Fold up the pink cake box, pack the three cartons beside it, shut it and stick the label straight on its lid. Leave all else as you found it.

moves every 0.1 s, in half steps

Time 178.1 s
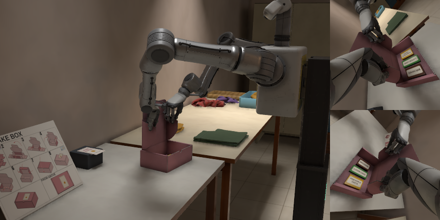C511 R511614752481598512429495429000t516537632i524548634m508551635r489555632e590515814 L485614710481598511469504405000t519451630i524438634m506438634r489437631e498514614

R500502496500510500500t504535483i495483490m497489494 L503500503500492500500t503472485i497520491
R499502497t505535483r500494497 L503500503500494500500t503472485
R500502500t504535483i495483490r500495498 Lt503472484i499521490r500504499
Rt505535483r500496498 Lt503473484i500522490
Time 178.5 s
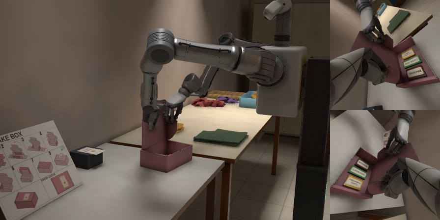C511 R511614752482597512427495432000t516536632i524548633m506551635r489554632e590516813 L486614711481598510472505404000t519451630i520438634m506438634r489438631e498514614

Rt505535483 Lt503473484
Rt505535483i495482490 Lt503472484
Rt505535483 Lt503471483i493519491
R500502500500502500500t505535483r500497499 Lt503471483
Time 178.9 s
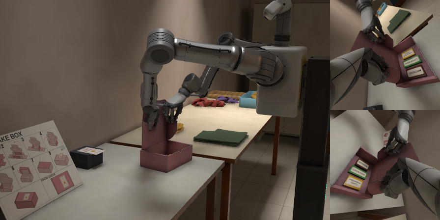C511 R511614752481597513427495432000t516537632i523548634m506551635r488554632e590516813 L486614711480597511472505404000t519452630i525439634m506438634r489437632e498514614

Rt505535483i495481489m500489493 Lt503470483i494519491
Rt505535483 Lt503471483i499521490
Rt505535483m500488493 Lt503471483
R502502501t505535483 Lt503471483
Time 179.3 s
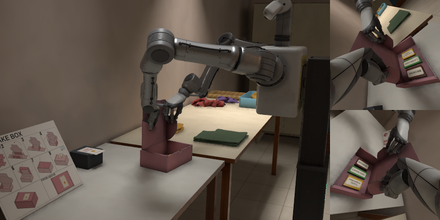C511 R511614752481597513427495432000t516536632i524548633m506551635r488554632e590516813 L486614711481598510472505404000t519451630i521439634m506438634r489438632e498514614

R511508493505500508500t505535483 L511508493505500508500t503471483
R522514481514500520500t505535483i495481489 L523514483513500522500t503471483
R529518475519502529500t505535483 L532518478519498529500t503471482i501522490m500507497r500502500
R529522475521502529500t505535483r500498499 L533522476520498531500t503471482
